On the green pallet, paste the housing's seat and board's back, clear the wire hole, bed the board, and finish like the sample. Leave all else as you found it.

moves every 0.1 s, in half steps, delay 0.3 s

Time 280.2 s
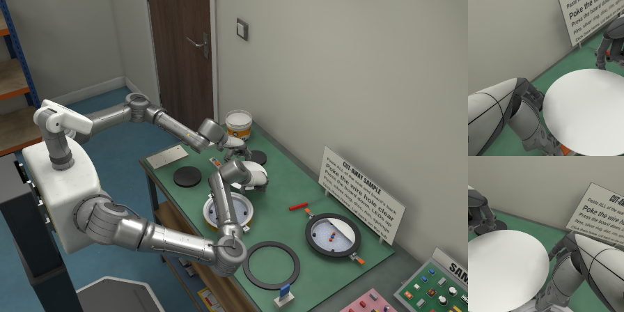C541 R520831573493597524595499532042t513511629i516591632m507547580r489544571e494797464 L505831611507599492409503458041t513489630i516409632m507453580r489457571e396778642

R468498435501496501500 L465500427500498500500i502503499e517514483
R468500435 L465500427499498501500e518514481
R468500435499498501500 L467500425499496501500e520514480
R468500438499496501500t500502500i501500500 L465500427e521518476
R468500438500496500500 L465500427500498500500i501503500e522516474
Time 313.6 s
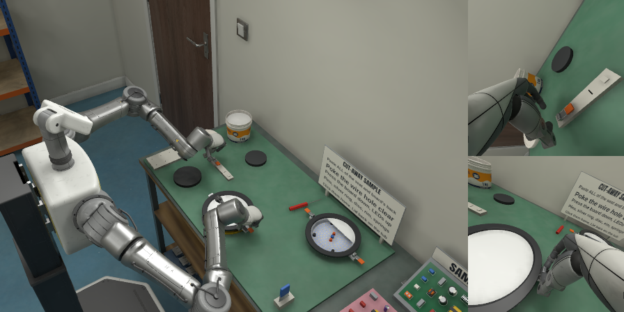C541 R511836530486598516583502555002t518538622i519564623m507548568r489546560e481792419 L477833632477591534422504437016t516472622i517426623m507453580r489457571e393773646

R496512501
L499500501
hold
hold
R497500500
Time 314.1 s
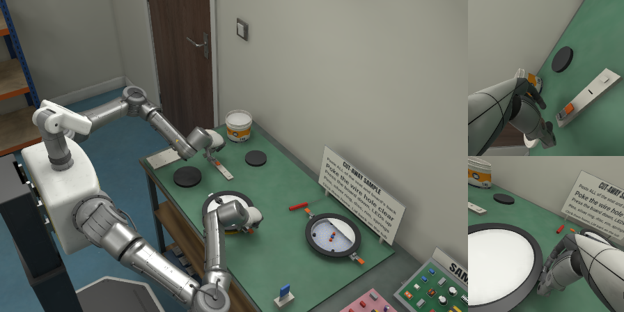C541 R512837530486598517584502555002t518538621i519564623m507548568r489546560e481793419 L477833632477591534422504437016t516472622i517426623m507453580r489457571e393773646

R499488499
R500478497
R499470496
R497478497
hold
hold
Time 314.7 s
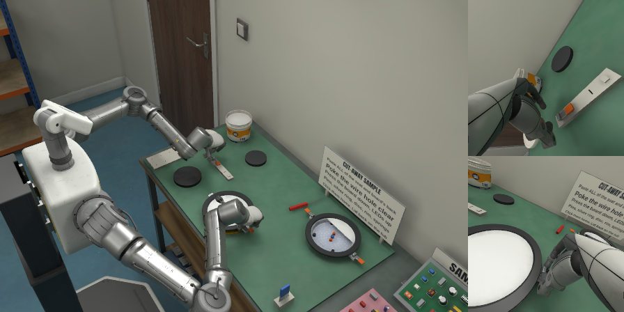C541 R512835530486598517584503555002t518538622i519564623m507548568r489546560e481792419 L477833632477591534422504437016t516472622i517426623m507453580r489457571e393773646

hold
R499508501
R499518501
R499522501500498500500
R497516503
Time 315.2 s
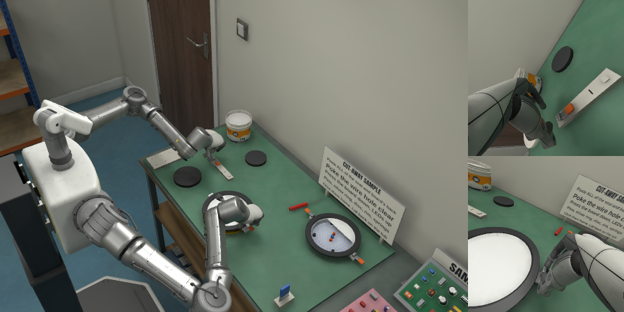C541 R512833530486598517584503555002t518538622i519564623m507548568r489546560e482790419 L477833632477591534422504437016t516472622i517426623m507453580r489457571e393773646

R496510501
R497508500
R497510500
R497510500
hold
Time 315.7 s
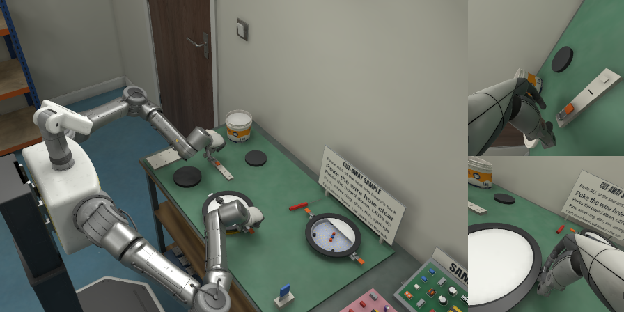C541 R512837530486598517583503556002t518538622i519564623m507548568r489546560e481793419 L477833632477591534422504437016t516472622i517426623m507453580r489457571e393773646

R496508501
hold
hold
R497496500
R499484499499500499500
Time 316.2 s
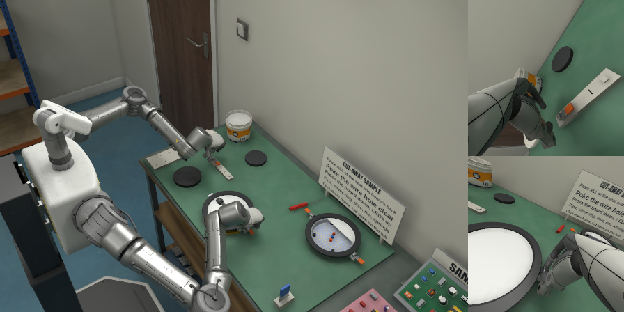C541 R512838530486598517583502556002t518538621i519564623m507548568r489546560e481793419 L477833632477591534422504437016t516472622i517426623m507453580r489457571e393773646

R500474497
R499470496
R497480497
hold
hold
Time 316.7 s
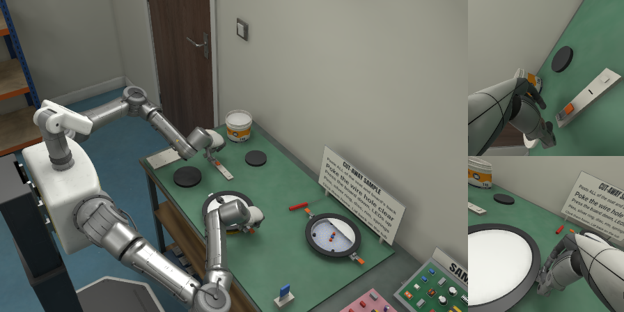C541 R513835530486598516583502556002t518538622i519564623m507548568r489546560e481791419 L477833632477591534422504437016t516472622i517426623m507453580r489457571e393773646

hold
R494508503
R489518506
R489522506501500501500
R492518506
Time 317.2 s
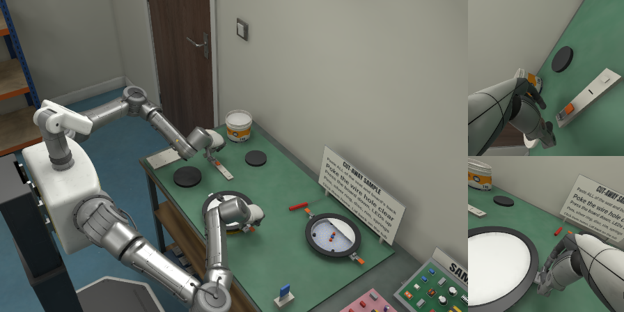C541 R513833529486598516583502556002t518538622i519564623m507548568r489546560e482790418 L477833632477591534422504437016t516472622i517426623m507453580r489457571e393773646

R494512503
R494512503
R496514504
R494514503
hold
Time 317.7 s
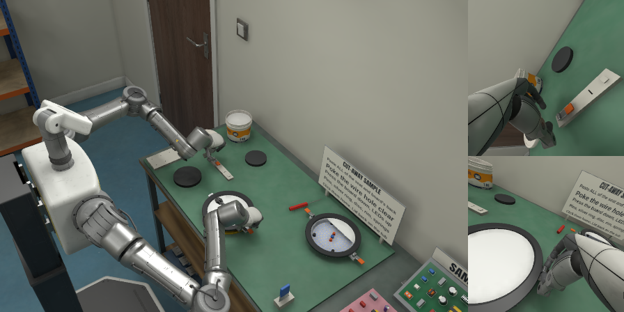C541 R511837530486597517583502556002t518538621i519564623m507548568r489546560e481793419 L477833632477591534422504437016t516472622i517426623m507453580r489457571e393773646

hold
Rt502522491i504479488
Rt502522491
R494512503t502523491
R494500503500500500500t502523491
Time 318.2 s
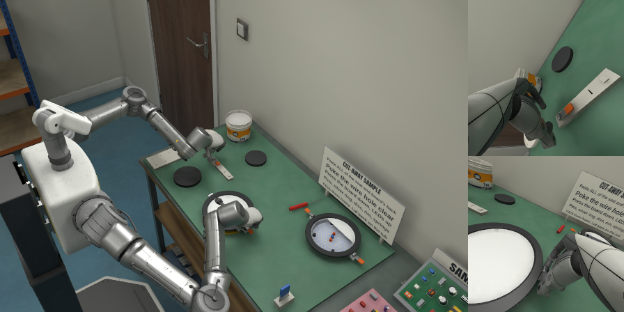C541 R512837530486597517583502556002t518538621i519564623m507548568r489546560e481794419 L477833632477591534422504437016t516472622i517426623m507453580r489457571e393773646

R496488501t503523491
R497478500t503523491
R497472497t503523490
R497478497t503523490
Rt503523490e506490503
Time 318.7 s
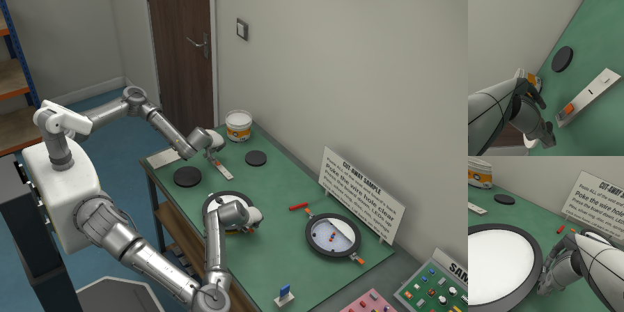C541 R512836530486597517583502555002t518538622i520563622m507548568r489546560e481793419 L477833632477591534422504437016t516472622i517426623m507453580r489457571e393773646

Rt503523490
Rt503523490
Rt503523490 L497500500
Rt503523490 L497512500
Rt503523490 L497526500
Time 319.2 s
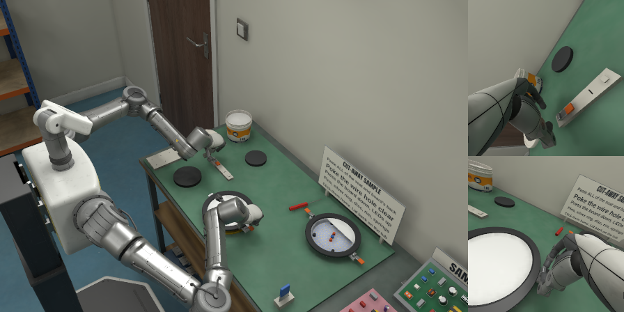C541 R512833530486597517583502556002t518538622i520563623m507548568r489546560e482790418 L477833632477591534422504437016t516472622i517426623m507453580r489457571e393773646

Rt503523490 L499530501
Rt504523490i503480489 L499530501
Rt504523490 L497524500
Rt504524489i504480489 L497520500t500499500i500501500
L497510500t501496500i501505500
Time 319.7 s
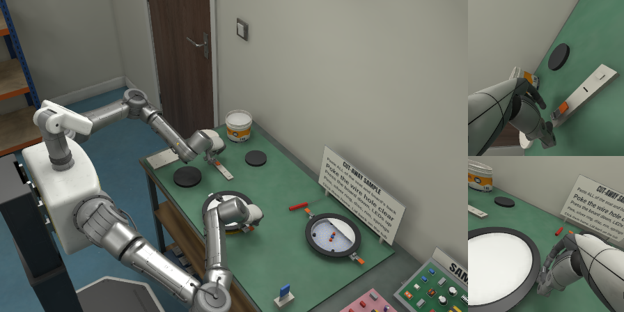C541 R512833530486597517583502556002t518538622i520563623m507548568r489546560e482790418 L477838632477591534422504437016t516472622i517426623m507453580r489457571e393775645

hold
Lt501496500i501505500
Lt501496500i500505500
Lt501496500
Lt500496500i500505500
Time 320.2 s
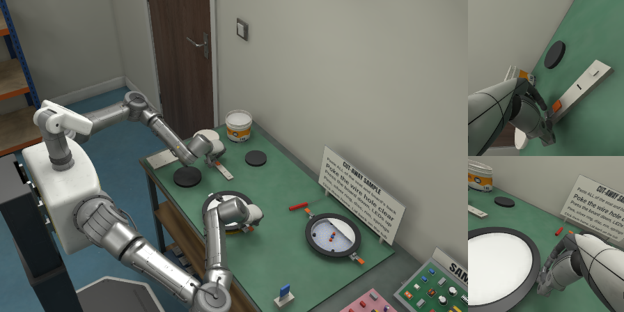C541 R512833530486597517583502556002t518538622i519564623m507548568r489546560e482790418 L477842632477591534422504437011t517469622i518430623m507453580r489457571e393778645

Lt501496500i501505500
Lt500499500i500501500
Lt501492497i502508495m500500498r500500499
Lt501483493i503517490m500500496r500500497
Lt502477490i504521487
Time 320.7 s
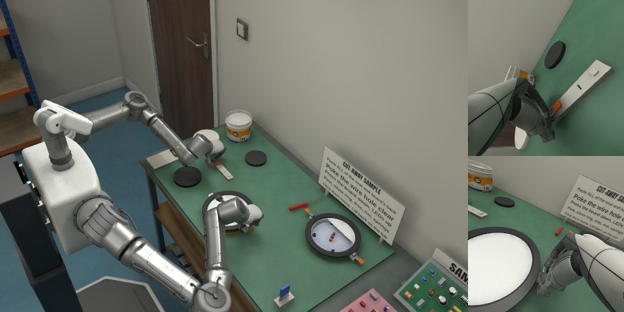C541 R512833530486597517583502556002t518538622i519564623m507548568r489546560e482790418 L477842632477591534422504437004t517464622i519435624m507453580r489457571e393778645

Lt502478491i504520489m500500497r500500497
L497494500t502478491i504521489m500500497r500500497
L497488500t502478491i504521488m500500497r500500497
L497484500t502478491m500500497r500499497
L497478500t502478491m500500497r500499497
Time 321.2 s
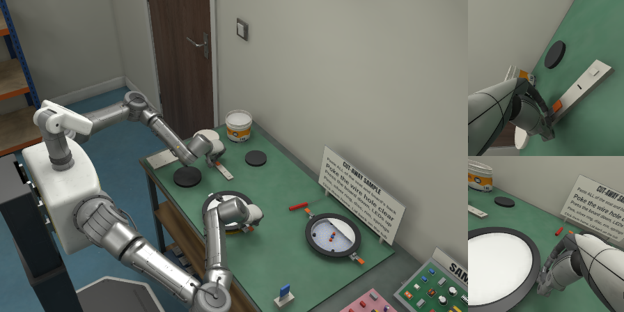C541 R512833530486597517583502556002t518538622i519564623m507548568r489546560e482790418 L477842632477591534422504437001t518463621i519437623m507453576r489457567e393778645

L497468500t502478491m500500497r500499497e504478501
L497458500t502478490m500500497r500499497
L499460499t502478490m500499497
L499468499t502478490r500499499
L496480496500508500500t502478490m500499499r500498499
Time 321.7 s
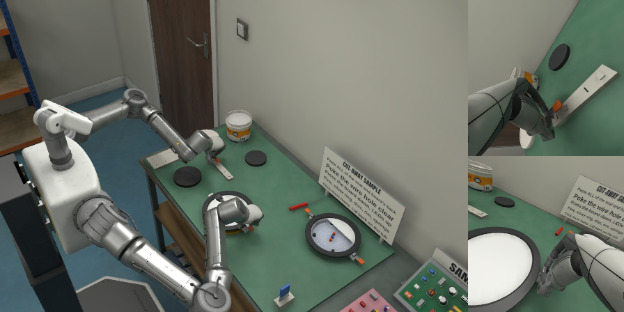C541 R512833530486597517583502556002t518538622i519564623m507548568r489546560e482790418 L477836632477591534422504437001t518463622i519437623m507453571r489455562e393775645

L493488490500520500500t502478490
L490490482500536500500t502478490
L487488473500548500500t502478490e466482523
Rt504524489i504480490 L486486472500554500500t502478490e456480527
L486486469499556499500t502478490e455482526
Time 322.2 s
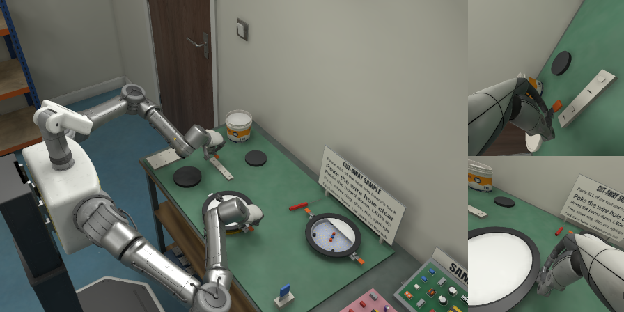C541 R512833530486597517583502556002t518538622i519564623m507548568r489546560e482790418 L477830630481591536416504446002t518463621i519437623m507452568r489453560e392771647

L487486470497558500500t502478490e454484525
L486486472497558500500t502478490e451480525
L486486472499556499500t502478490
L486486472499556499500t502478490
L487486473497558500500t502478490
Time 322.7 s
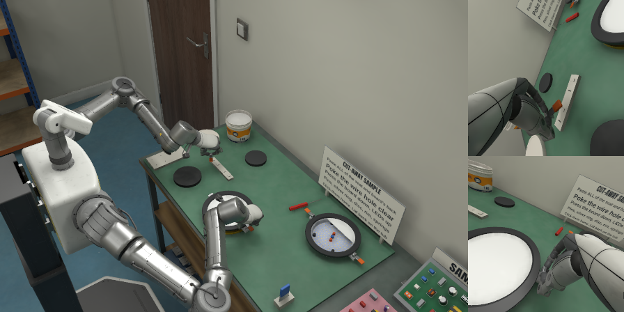C541 R512833530486597517583502556002t518538622i519564623m507548568r489546560e482790418 L475827623500591541400504493002t518463621i519437623m507452568r489453560e381766654

L487486473497558500500t502478490
Re501500504 L488488472500556500500t502478490e475464509
L490490470500556500500t502478490e483458506
L491492469497558500500t502478490e490450502
L493494468496558501500t502478490e506440494
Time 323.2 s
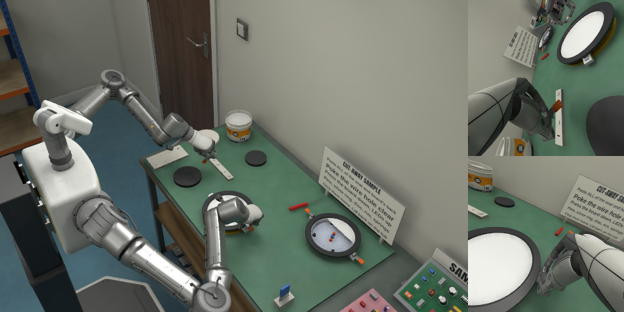C541 R512833530486597517583502556002t518538622i519564623m507548568r489546560e482790418 L473823615521591535410504543002t518463621i519437623m507452568r489453560e370760658

L494496466499556501500t502478490e522422486
L497500463499554501500t502478490
L500504466497546500500t502478490
L503504469497538500500t502478490
L503506475500532500500t502478490e622332373
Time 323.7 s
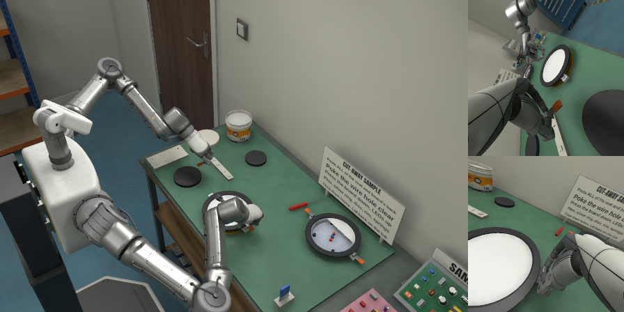C541 R512833530486597517583502556002t518538622i519564623m507548568r489546560e482790418 L471823606535591520443503582002t518463621i519437623m507452568r489453560e369746658

L505498480501534499500t502478490
L504498473503544500500t502478490e601426386
L500510463500554503500t502478490i504520488e569498441
L500516463500558503500t502478490e553532474
L500516463500558503500t502478490e549540478
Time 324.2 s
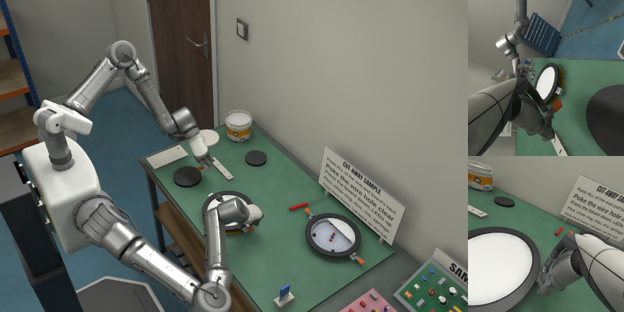C541 R512833529486597517583502556002t518538622i519564623m507548568r489546560e482790418 L474823598542591506476505597002t518463621i519437623m507452568r489453560e391713636

Rt504524488i504480490 L502514458499558501500t502478491e551544477
L505514455499556501500t502478491e548550480
L505512458499556501500t502478491e546556481
L505512460499556501500t502478490e544560481
L507510462500554500500t502478490e544562478
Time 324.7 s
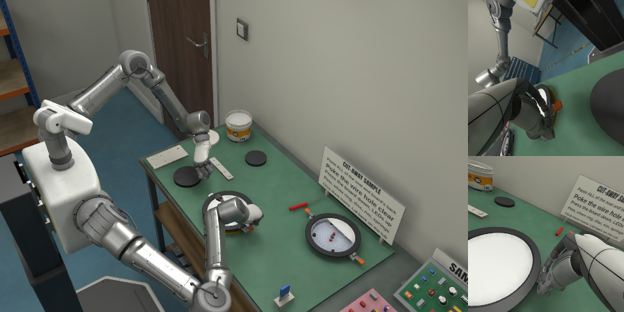C541 R512833530486597517583502556002t518538622i519564623m507548568r489546560e482790418 L475827586538591485528504596002t518462621i520437623m507452568r489453560e405716625

L505508466500546500500t502478490e537556480
L503506475500534500500t502478491e527550487
L501502484500520500500t503478491e516538496
L500500494t503478491e508520497
Lt503478490
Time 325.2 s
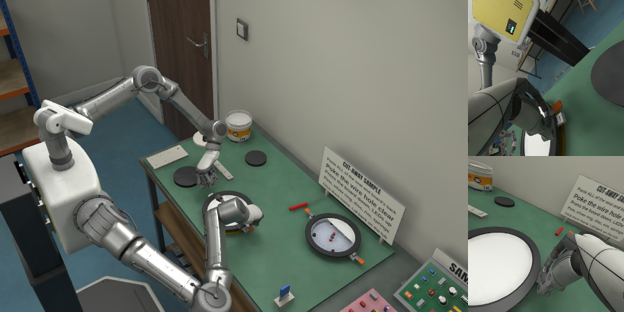C541 R512833530486597517583502556002t518538622i519564623m507548568r489546560e482790418 L476829576527591470568504573002t518462621i520437623m507452568r489453560e415730620

Lt503478490
Lt503478490
R499500499497502497500 L499504499t503478491
R499500499491504492500 L500516497499498501500t503478491e504534507
R500502500489506489500 L500524497497498503500t503478490e504550513
R500504500487506487500 L500526500497496503500t503478490e504546510
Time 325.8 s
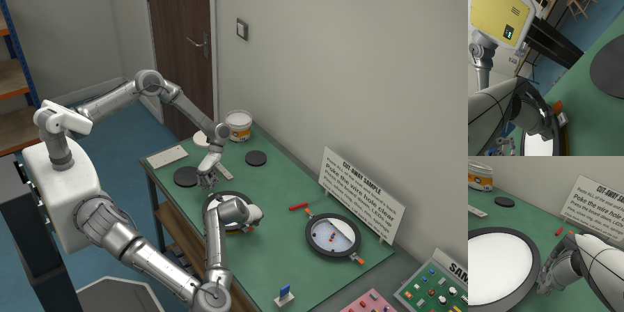C541 R512833530486597517583502556002t518538622i519564623m507548568r489546560e482790418 L477830575525592468572504569002t518462621i520437623m507452568r489453560e417733620

R500508500489504489500 L499520499t503478490e504538507
R497514497 L499514499t503478491i503521489e501526504
R497512500 L499508499t503478491e501524504
L499504499t503478490e499524507
L497504500
